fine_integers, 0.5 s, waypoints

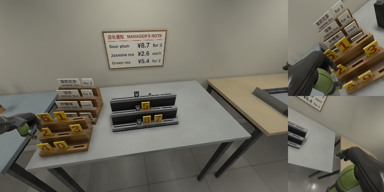R 410 -336 475, 0 0 -100, 100 0 0, 96, tips 15 -12 123, 21 106 124, 4 106 125, -13 107 122, -28 104 102. L 345 518 171, 6 1 -100, -95 -30 -6, 15, tips 15 -26 124, 15 -68 126, 7 -43 74, -10 -40 66, -22 -39 59. Base. Head 9 37. Camera 106 14 605, 79 12 -61, 15 -99 0
41042,-33580,47482,-22214,-22194,5,9600,1494,-1202,12307,2112,10563,12424,395,10632,12533,-1255,10667,12163,-2815,10435,10223,34522,51768,17148,-24920,18331,-668,1525,1491,-2552,12439,1489,-6806,12553,668,-4346,7397,-1011,-4009,6593,-2151,-3938,5905,0,0,0,1499,6506

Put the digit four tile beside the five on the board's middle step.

41089,-33596,47430,-22209,-22183,5,9600,1492,-1200,12307,2113,10562,12425,393,10631,12533,-1256,10666,12164,-2816,10434,10224,33638,53175,16193,-24904,18339,-617,1445,1490,-2571,12437,1485,-6842,12530,656,-4308,7346,-1018,-4011,6565,-2162,-3984,5862,-4,16,1,1494,6506
